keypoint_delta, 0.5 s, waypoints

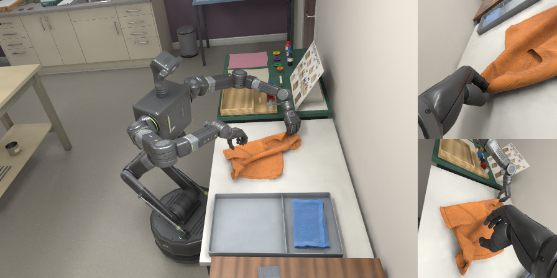R -9 1142 1398, 5 100 6, 64 -7 76, 31, tips 15 23 124, 21 70 125, 4 69 125, -12 70 122, -27 73 109. L 299 1274 1614, -5 99 -12, -29 10 95, 0, tips 15 -39 125, 22 -51 126, 5 -49 126, -13 -47 121, -27 -49 110. Base. Camera 1305, -8 61 79, 99 13 0

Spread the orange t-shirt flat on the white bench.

R554538573514499500475503491t501514498i500492498m500497499r500499500l500498500 L501501500499499500499499500t504464481i497520490m500512493r500500500l500500500 B500500500
